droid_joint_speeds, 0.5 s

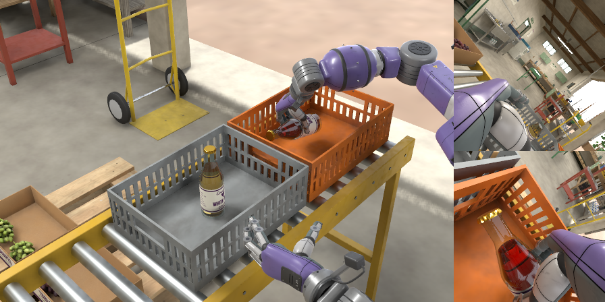R joints -12 105 50 93 -110 88 -129, 491 -524 95, -37 -10 -92, 71 -67 -22, 54, tips 17 13 124, 21 82 125, 4 82 125, -12 80 122. L joints 80 16 2 103 78 -75 58, 593 73 269, -11 -99 -9, -99 11 1, 96, tips 15 12 123, 21 -106 124, 4 -106 125, -13 -107 122. Torso joints 228. Camera 687 776 930, 1 -82 -57, -100 1 -3

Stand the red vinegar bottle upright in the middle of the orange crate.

[0.30, -0.31, 0.18, 0.00, 0.16, -0.04, 0.05, 0.60, 0.000, 0.000, 0.000, 0.000, 0.000, 0.000, 0.000, 0.000, 0.000, 0.000, 0.000, 0.000, 0.00, 0.00, 0.00, 0.00, 0.00, 0.00, 0.00, 0.00, 0.000, 0.000, 0.000, 0.000, 0.000, 0.000, 0.000, 0.000, 0.000, 0.000, 0.000, 0.000, 0.000]
